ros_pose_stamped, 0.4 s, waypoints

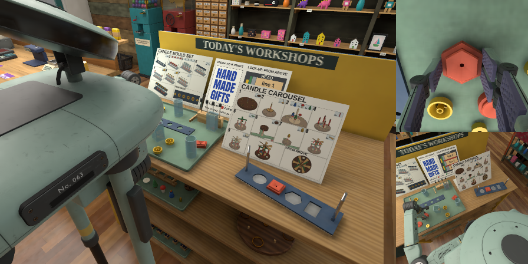R 589 289 32, 1 0 -100, -99 10 -1, 50. Base. Camera -120 -442 652, 72 40 -56, 48 -88 -2
pose: {position: {x: 0.5887, y: 0.2890, z: 0.0319}, orientation: {x: -0.671, y: 0.742, z: -0.003, w: 0.002}}
gripper: {position: 0.0501}
base: {forward: 0.0000, left: 0.0000, turn_left: 0.000}

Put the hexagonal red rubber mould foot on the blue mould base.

pose: {position: {x: 0.5813, y: 0.2277, z: 0.1390}, orientation: {x: -0.664, y: 0.747, z: 0.000, w: 0.000}}
gripper: {position: 0.0410}
